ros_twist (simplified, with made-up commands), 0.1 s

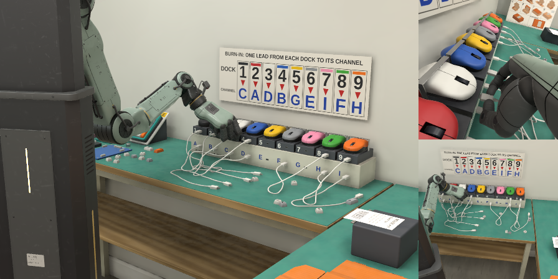R 546 -358 81, 33 -23 -91, -53 -85 2, 0, tips 21 43 128, 25 70 130, 8 54 75, -14 52 67. Base. Camera -1298 -672 552, 95 20 -24, 21 -98 0

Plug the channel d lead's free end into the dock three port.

twist: {linear: {x: 0.011, y: -0.012, z: 0.002}, angular: {x: 0.00, y: 0.00, z: 0.00}}
gripper: {position: 0.000}
thumb: {thumb_x: 0.000, thumb_y: 0.000, thumb_z: 0.000}
index: {index_x: 0.000, index_y: 0.000, index_z: 0.000}
middle: {middle_x: 0.000, middle_y: 0.000, middle_z: 0.000}
ring: {ring_x: 0.000, ring_y: 0.000, ring_z: 0.000}
cmd_vel: {linear: {x: 0.000, y: 0.000}, angular: {z: 0.00}}
